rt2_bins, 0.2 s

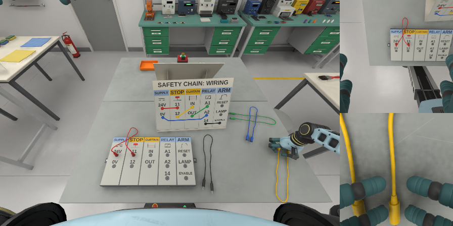R 378 -588 848, 0 0 -100, 49 87 0, 19, tips 19 -17 108, 19 18 107, -19 17 107, -19 -17 107. L 469 270 1468, 0 0 -100, 0 -100 0, 112, tips 19 66 131, 19 -66 131, -19 -66 131, -19 66 131. Base. Head 0 53. Camera 128 -2 1523, 60 0 -80, 0 -100 0

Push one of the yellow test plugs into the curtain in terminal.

0 129 128 126 128 128 128 208 128 125 130 128 131 130 128 132 130 128 124 130 128 128 128 128 128 128 0 128 128 128 128 128 128 128 128 128 128 128 128 128 128 128 128 128
